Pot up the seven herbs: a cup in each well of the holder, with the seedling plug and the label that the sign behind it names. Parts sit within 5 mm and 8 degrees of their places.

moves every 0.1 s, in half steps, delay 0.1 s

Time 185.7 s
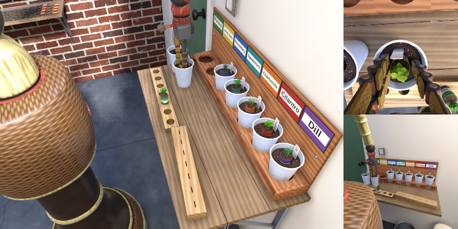C545 R507649481501600500525500403039e453497443

R499468497505488489500
R499482497506482483540
R498488499508478479540
R500488500508478479540
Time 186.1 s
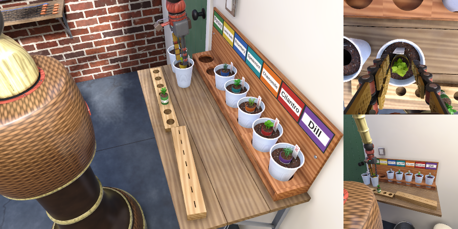C545 R507644481512599505536501407039e448491441

R499488497507480481540
R502488497507482481540
R502490497505488489540
R499494497502494497540
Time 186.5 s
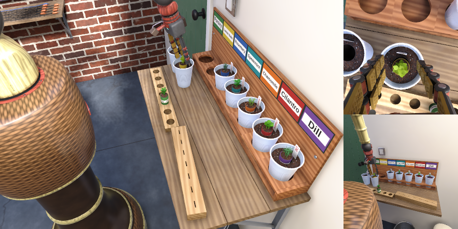C545 R507643481522597512548500412065e445488438

R501498498500500500533
R499500497500500500500
hold
hold
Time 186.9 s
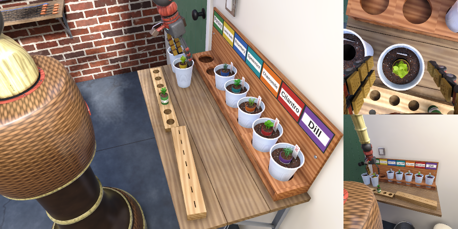C545 R508643482522597512549500413098e445489438

hold
hold
hold
R499518497500502500500
R499538497500504500500
